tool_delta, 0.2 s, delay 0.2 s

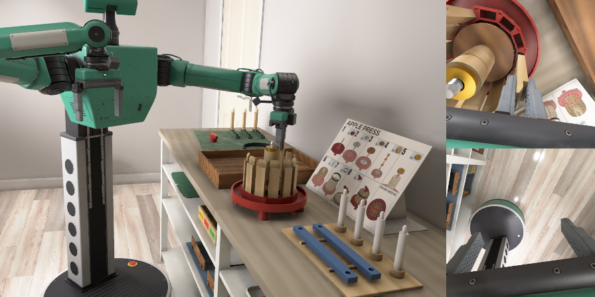R -324 209 1099, 0 100 0, -64 0 -77, 110. L 208 336 1350, 1 100 2, 47 -2 88, 13. Base. Camera 530, 1 26 97, 100 -5 0

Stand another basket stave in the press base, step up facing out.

R500499500 L499500509501500500487 B500500500
